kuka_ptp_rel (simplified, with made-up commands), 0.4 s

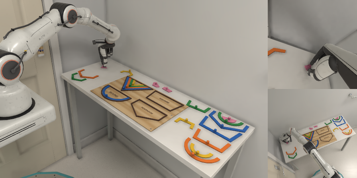R joints -12 64 56 29 52 -94, 796 281 32, 1 0 -100, 42 91 0, 6, tips 21 47 176, 22 86 178, 9 62 105, -14 57 94, -30 55 85. Torso joints 551. Base. Camera -182 -835 690, 66 56 -51, 66 -75 3

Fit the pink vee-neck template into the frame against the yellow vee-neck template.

PTP_REL {A1 -0.05, A2 0.24, A3 0.03, A4 0.27, A5 -0.28, A6 -0.15}
GRIP(6.1)
